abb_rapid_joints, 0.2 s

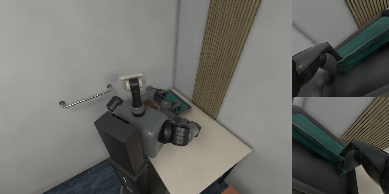R joints 47 15 -74 78 -2 -89 103, 608 14 36, 23 -12 -97, 87 -41 26, 2, tips 16 33 124, 24 52 125, 6 53 125, -13 48 121. L joints 26 31 -25 80 43 -40 -5, 703 207 38, 23 -12 -96, -87 42 -26, 2, tips 17 -32 124, 24 -50 125, 6 -51 126, -13 -47 121. Torso joints 603. Base. Camera -321 -354 1034, 60 48 -64, 57 -82 -8
T_ROB_R: MoveAbsJ [47.0,14.8,-74.2,78.0,-1.8,-88.8,103.4], vmax, fine, tool0;
T_ROB_R: g_MoveTo 2.5;
T_ROB_R: Set_thumb [16.0,33.4,124.1];
T_ROB_R: Set_index [23.9,52.1,125.4];
T_ROB_R: Set_middle [5.6,52.6,125.1];
T_ROB_R: Set_ring [-12.7,48.1,121.0];
T_ROB_L: MoveAbsJ [26.2,31.0,-25.0,79.7,42.7,-39.9,-4.8], vmax, fine, tool0;
T_ROB_L: g_MoveTo 2.2;
T_ROB_L: Set_thumb [16.6,-31.9,124.4];
T_ROB_L: Set_index [23.7,-50.1,124.8];
T_ROB_L: Set_middle [5.6,-51.2,125.5];
T_ROB_L: Set_ring [-12.6,-47.4,120.8];
Set_torso [602.8];
Set_base [0.0,0.0,0.0];

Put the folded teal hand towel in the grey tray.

T_ROB_R: MoveAbsJ [46.7,14.6,-74.1,78.5,-1.7,-89.2,103.4], vmax, fine, tool0;
T_ROB_R: g_MoveTo 0.0;
T_ROB_R: Set_thumb [22.6,72.8,104.5];
T_ROB_R: Set_index [21.9,28.0,113.4];
T_ROB_R: Set_middle [5.6,40.3,118.4];
T_ROB_R: Set_ring [-12.2,48.3,121.3];
T_ROB_L: MoveAbsJ [25.5,31.6,-24.8,80.9,42.5,-40.9,-4.3], vmax, fine, tool0;
T_ROB_L: g_MoveTo 0.0;
T_ROB_L: Set_thumb [22.0,-73.7,104.3];
T_ROB_L: Set_index [21.7,-26.9,112.7];
T_ROB_L: Set_middle [5.6,-37.6,117.7];
T_ROB_L: Set_ring [-12.1,-47.5,120.4];
Set_base [0.2,0.0,0.0];
